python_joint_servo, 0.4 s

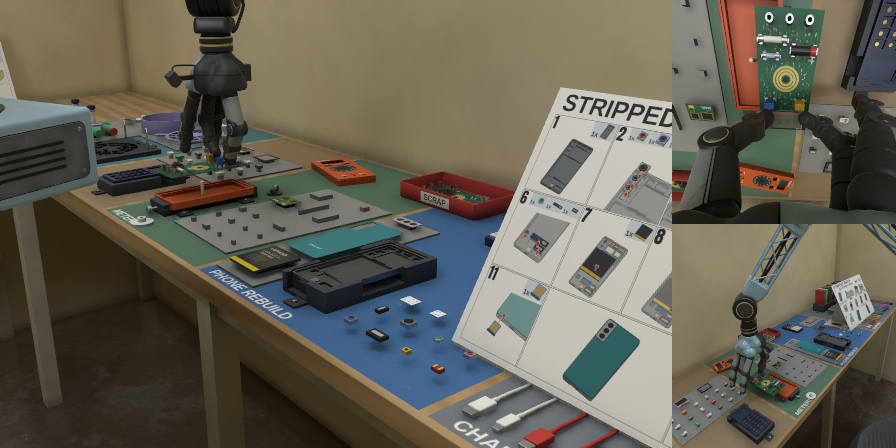R joints -10 43 9 101 -11 37 -45, 704 191 81, -1 -1 -100, 35 94 -1, 33, tips 0 -26 176, 30 97 176, 0 30 178, -30 95 176. Torso joints 509. Camera -325 -747 390, 79 53 -32, 55 -83 -2
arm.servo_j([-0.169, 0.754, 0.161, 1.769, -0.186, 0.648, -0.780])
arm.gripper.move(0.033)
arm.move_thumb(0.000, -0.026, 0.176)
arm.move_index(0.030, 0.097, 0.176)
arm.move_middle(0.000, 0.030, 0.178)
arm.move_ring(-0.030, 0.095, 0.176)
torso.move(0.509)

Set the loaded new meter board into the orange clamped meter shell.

arm.servo_j([-0.149, 0.730, 0.162, 1.821, -0.189, 0.621, -0.792])
arm.gripper.move(0.018)
arm.move_thumb(0.000, -0.002, 0.166)
arm.move_middle(0.000, -0.006, 0.163)
